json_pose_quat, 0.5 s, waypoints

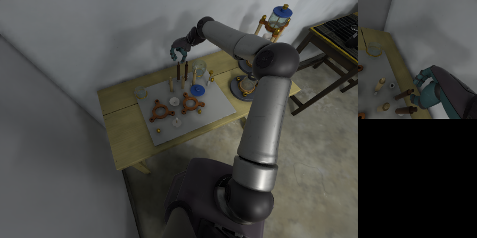R 607 412 179, 1 4 -100, 17 98 4, 27, tips 15 26 125, 24 67 125, 6 68 125, -10 40 66, -22 39 59. Camera 2 178 749, 42 16 -89, 36 -93 0
{"arm": {"position": [0.607, 0.412, 0.179], "rotation": [0.003, 0.085, 0.996, 0.022], "gripper": 0.027, "thumb": [0.015, 0.026, 0.125], "index": [0.024, 0.067, 0.125], "middle": [0.006, 0.068, 0.125], "ring": [-0.010, 0.040, 0.066], "little": [-0.022, 0.039, 0.059]}}

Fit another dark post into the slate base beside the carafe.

{"arm": {"position": [0.607, 0.412, 0.135], "gripper": 0.016, "thumb": [0.015, 0.032, 0.125], "index": [0.024, 0.063, 0.125], "middle": [0.006, 0.063, 0.125], "ring": [-0.010, 0.040, 0.065], "little": [-0.021, 0.039, 0.059]}}
